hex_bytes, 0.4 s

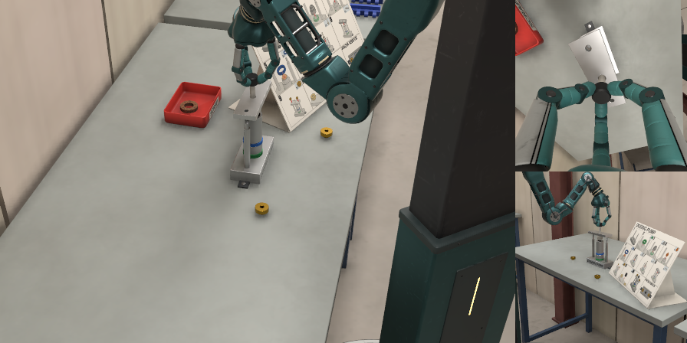R -6 841 1402, 0 100 0, 40 0 -92, 18, tips 0 -17 152, 16 9 151, -15 9 152. Base. Camera 1075, 0 62 79, 100 -1 0

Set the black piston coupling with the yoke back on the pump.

7FF7FA8798008007E9DCA800800800800800800800800800800800800
